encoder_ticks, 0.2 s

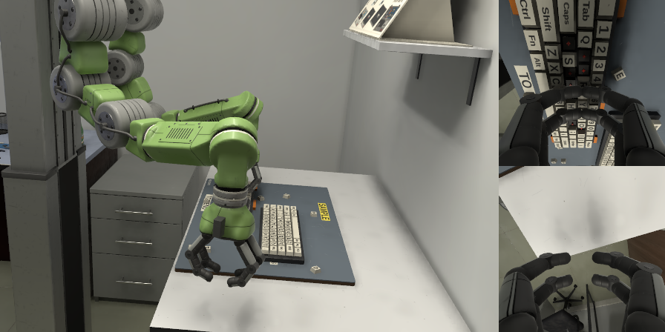R joints 39 -17 78 40 41 -125 21, 407 -474 96, -2 -5 -100, 96 -28 0, 28, tips 18 -22 131, 18 22 131, -18 22 131, -18 -22 131. L joints -7 -18 33 94 62 -138 -118, 407 117 41, 0 -16 -99, 100 0 0, 0, tips 18 6 131, 18 -7 132, -18 -6 132, -18 6 132. Torso joints 808. Base. Camera 459 -1273 575, -2 95 -31, 100 5 7
2488,1855,2934,2507,2511,631,2285,28,18,-22,131,18,22,131,-18,22,131,-18,-22,131,1967,1843,2428,3120,2753,479,711,0,18,6,131,18,-7,132,-18,-6,132,-18,6,132,808,0,0,2048

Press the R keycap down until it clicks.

2488,1855,2934,2507,2511,631,2285,27,18,-22,131,18,22,131,-18,22,131,-18,-22,131,1968,1844,2424,3119,2749,484,707,0,18,4,130,18,-1,129,-18,-1,128,-18,1,128,808,0,0,2048
